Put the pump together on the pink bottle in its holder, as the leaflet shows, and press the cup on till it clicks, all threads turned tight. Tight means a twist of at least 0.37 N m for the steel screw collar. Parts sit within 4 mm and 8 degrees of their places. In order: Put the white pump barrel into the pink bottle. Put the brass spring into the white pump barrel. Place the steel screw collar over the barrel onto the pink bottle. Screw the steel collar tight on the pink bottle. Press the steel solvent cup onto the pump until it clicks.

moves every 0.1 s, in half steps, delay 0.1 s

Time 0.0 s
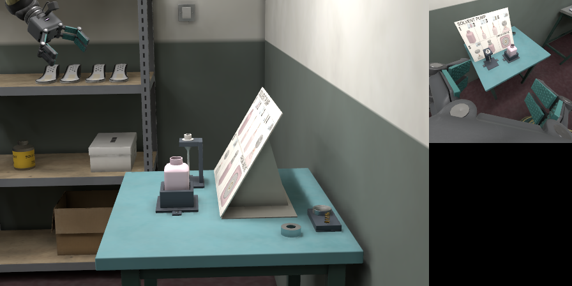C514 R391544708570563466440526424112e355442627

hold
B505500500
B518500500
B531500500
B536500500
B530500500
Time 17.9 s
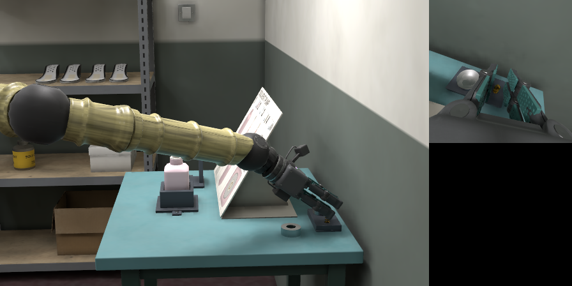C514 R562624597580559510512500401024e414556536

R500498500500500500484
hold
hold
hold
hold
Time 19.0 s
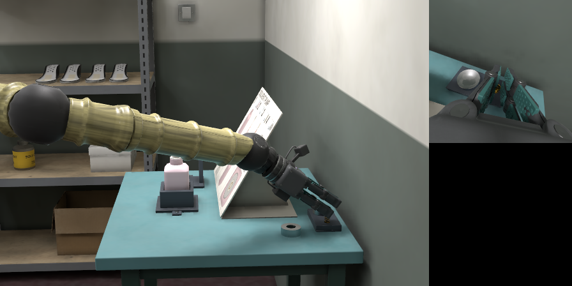C514 R562621597580559510512500401011e414555535

R460454504
R434458503e458488446
R410468506500498500500e449496436
R400472506500496500500
R398470508
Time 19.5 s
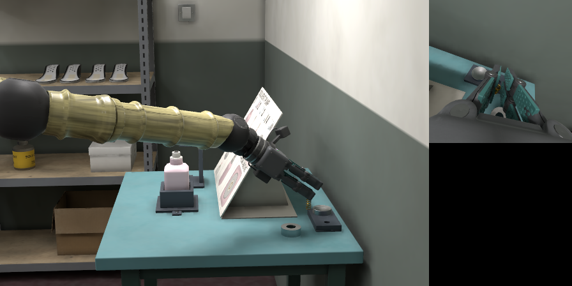C514 R545611598581558510513500401011e402551521

R398472512500496502500
R401472516
R403472524
R405470534500498500500
R412470546500496502500
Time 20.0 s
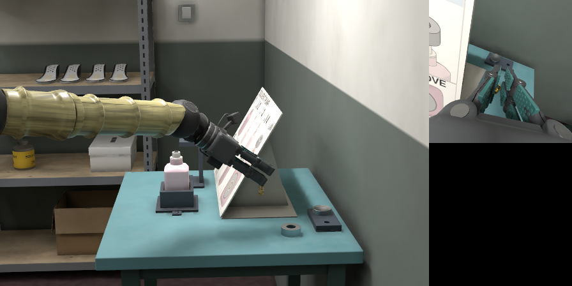C514 R518603602580558512515500401011e389549508

R416470556500496502500e485502489
R423470563e496500496
R427472571500498500500
R435470579
R442472583500498500500
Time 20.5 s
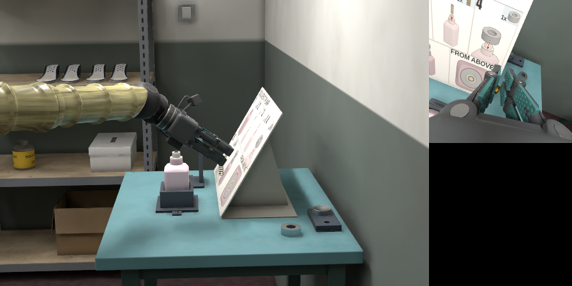C514 R496594618580558514517500402011e389547508

R446472586500496502500
R448474584
R451476578498498500500
R459478568e538492538
R470484549500498500500
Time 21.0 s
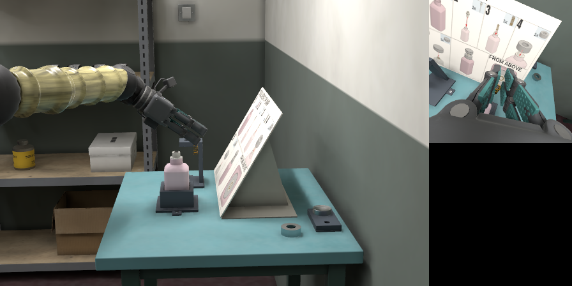C514 R481587640580558515519500402011e400543518

R479490533
R489494519
hold
hold
hold
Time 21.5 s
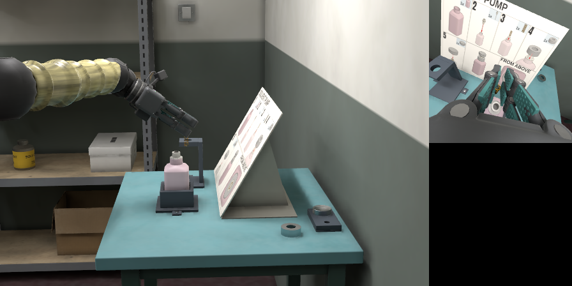C514 R477585647579559516520500402011e402542521

hold
hold
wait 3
R482502491
R463504482
R465508482
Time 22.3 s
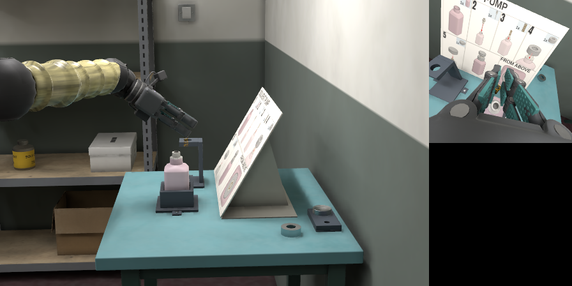C514 R475586645579559516520500402011e400543518

R477510489
R490508496
R496502500
hold
hold
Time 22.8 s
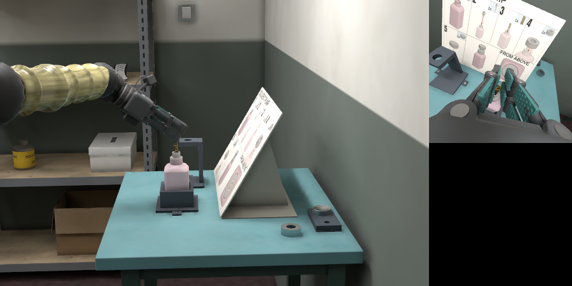C514 R470587643579559516520500402011e398543517

hold
R500502500
R500506500
R500508500
R500510502
R498510502
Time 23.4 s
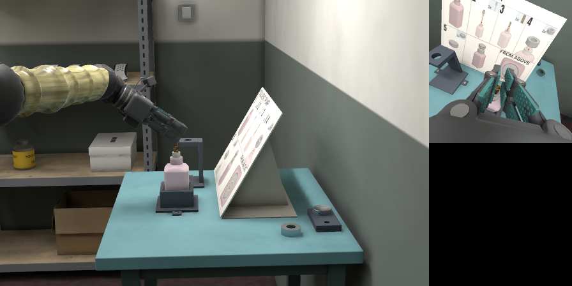C514 R471589642579559516520500402011e398544517

R498510500
R500510500
R500510500
R500510502
R498512502
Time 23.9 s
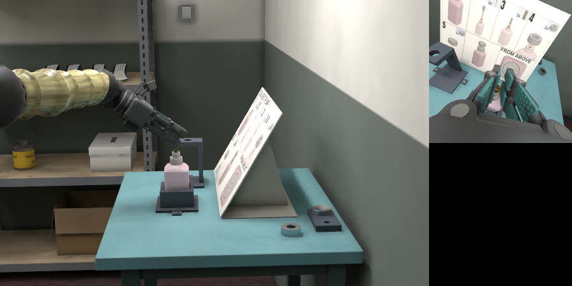C514 R471592642579559516520500402011e398545517

R498512500
R500508500
R500504500
hold
hold
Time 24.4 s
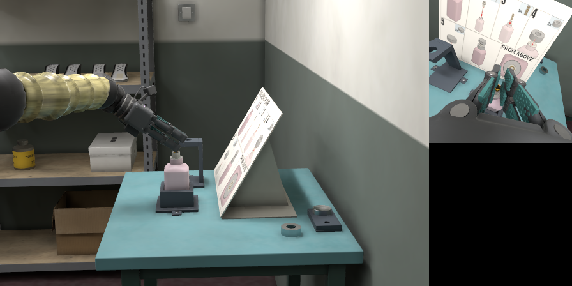C514 R471594642579559516520500402011e398546517

hold
R500498502500500500515
hold
hold
hold
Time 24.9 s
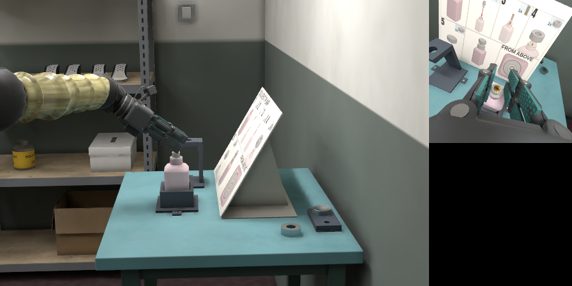C514 R471594643579559516520500402026e398546517

R504490494500498502505
R509472484498496504500
R522470465494492510506
R539488438493486516500
R553504422491482520507e450500456
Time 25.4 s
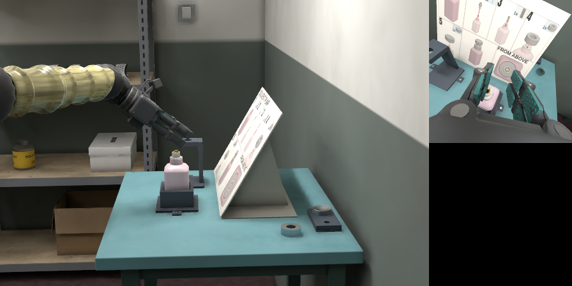C514 R478590632572567519528498404041e392543511

R554508416491480520500e456506464
R554506418491480520506
R554506418489482521500
R554506418489482521506
R554506418489482520500
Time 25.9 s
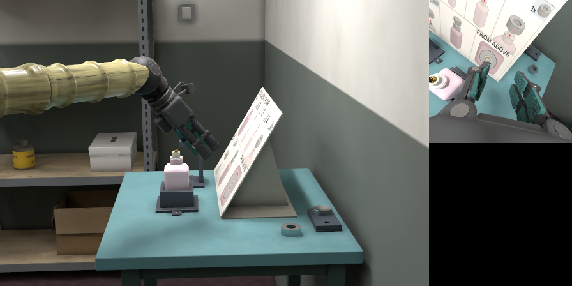C514 R492592611555580524544496410058e384542505

R555508420489480522507
R557510423489480522500e523500517
R559514429487480523508
R559522439487478525500
R566528451485478523500
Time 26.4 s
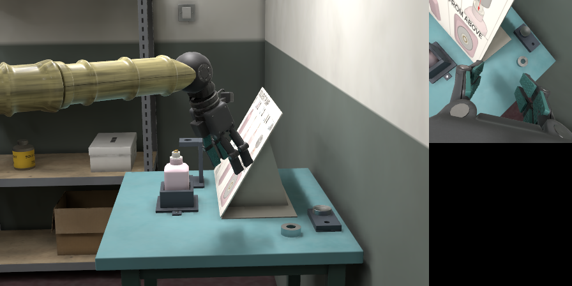C514 R508596590530592524562500421074e390541510

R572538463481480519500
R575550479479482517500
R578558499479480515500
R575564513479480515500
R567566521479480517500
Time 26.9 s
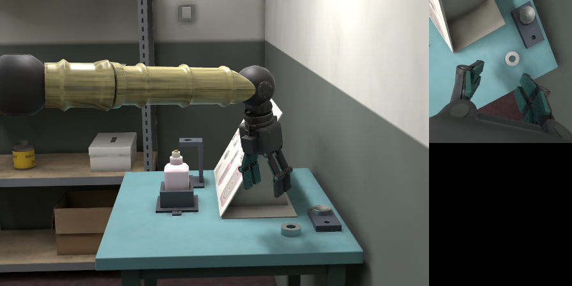C514 R528610586509599511576500435074e412542534

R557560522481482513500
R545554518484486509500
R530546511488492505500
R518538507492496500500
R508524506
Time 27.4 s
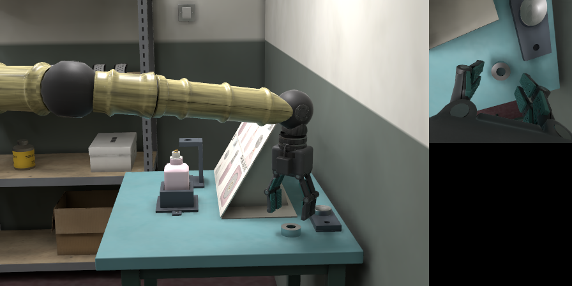C514 R540624589500600501583501444074e425549556

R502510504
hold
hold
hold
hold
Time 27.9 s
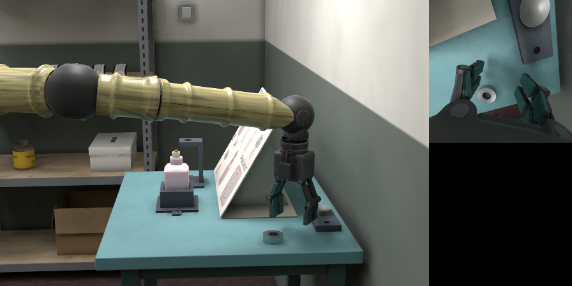C514 R540626590500600500583500444074e426549557

hold
hold
R481498485
R461498468
R452498458
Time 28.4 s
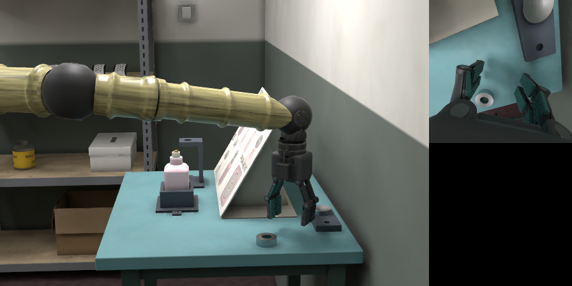C514 R536626586501600500583499444074e423548550

R454498462
R465498472e474500453
R475498481e481504469
R486500491
R494498498500500502500
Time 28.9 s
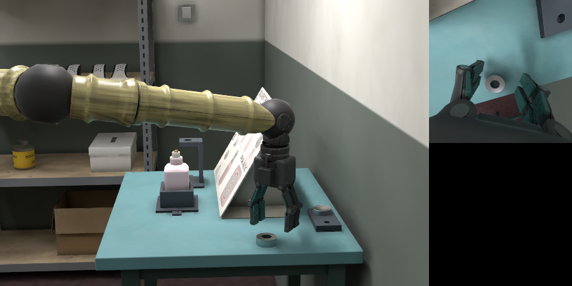C514 R528626579501600500583499444074e416548539

hold
R500498502
hold
hold
hold
